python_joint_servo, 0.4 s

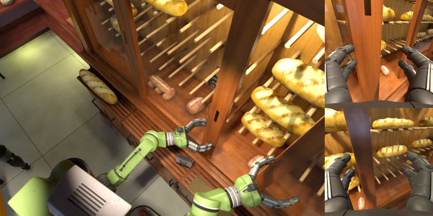R joints 6 -19 93 99 118 104 -120, 469 -361 556, 81 -58 -4, -58 -81 0, 114, tips 18 -65 147, 18 65 147, -18 65 147, -18 -64 147. L joints -15 -45 97 66 65 -50 59, 561 -66 349, 68 -73 -2, -73 -68 0, 95, tips 18 54 147, 18 -58 146, -18 -57 146, -18 53 147. Torso joints 825. Camera 125 -204 1330, 38 34 -86, 60 -80 -5
right.servo_j([0.111, -0.332, 1.625, 1.734, 2.055, 1.824, -2.087])
right.gripper.move(0.114)
right.move_thumb(0.018, -0.065, 0.147)
right.move_index(0.018, 0.065, 0.147)
right.move_middle(-0.018, 0.065, 0.147)
right.move_ring(-0.018, -0.064, 0.147)
left.servo_j([-0.258, -0.783, 1.688, 1.158, 1.133, -0.867, 1.030])
left.gripper.move(0.095)
left.move_thumb(0.018, 0.054, 0.147)
left.move_index(0.018, -0.058, 0.146)
left.move_middle(-0.018, -0.057, 0.146)
left.move_ring(-0.018, 0.053, 0.147)
torso.move(0.825)

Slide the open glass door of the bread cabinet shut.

right.servo_j([0.126, -0.329, 1.620, 1.733, 2.072, 1.822, -2.085])
right.move_middle(-0.018, 0.066, 0.147)
right.move_ring(-0.018, -0.065, 0.147)
left.servo_j([-0.479, -0.655, 1.682, 1.025, 0.877, -0.738, 1.163])
left.gripper.move(0.076)
left.move_index(0.018, -0.044, 0.149)
left.move_middle(-0.018, -0.041, 0.148)
left.move_ring(-0.018, 0.054, 0.147)
